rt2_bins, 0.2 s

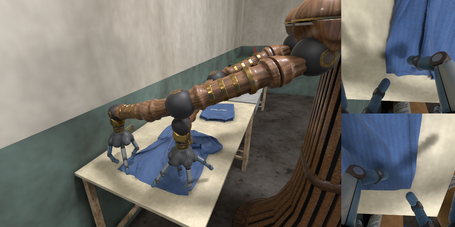R 502 358 859, 0 0 -100, -70 71 0, 60, tips 0 -40 179, 146 0 157, 0 39 179, -144 0 159. L 867 336 859, 0 0 -100, -71 -71 0, 60, tips 0 40 179, 146 0 157, 0 -40 179, -143 0 160. Base. Camera 219 1002 1492, 42 -82 -39, -90 -43 -6

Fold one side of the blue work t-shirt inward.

0 128 128 123 128 128 128 177 128 128 128 128 128 128 128 128 128 128 128 128 127 127 123 128 128 128 177 128 128 128 128 128 128 128 128 128 128 128 128 128 128 128
